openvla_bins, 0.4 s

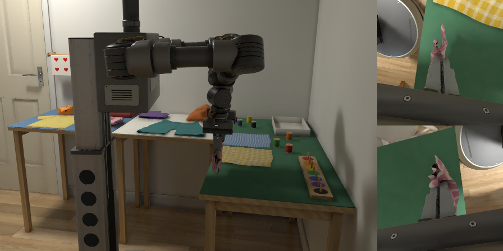R 110 97 1350, -1 97 25, -98 -6 18, 2. L 141 55 1512, -1 97 25, 98 6 -18, 2. Base. Camera 1332, 1 -97 -25

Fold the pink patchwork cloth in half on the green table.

129 132 129 128 128 128 10 129 132 129 128 128 128 0 128 128 128
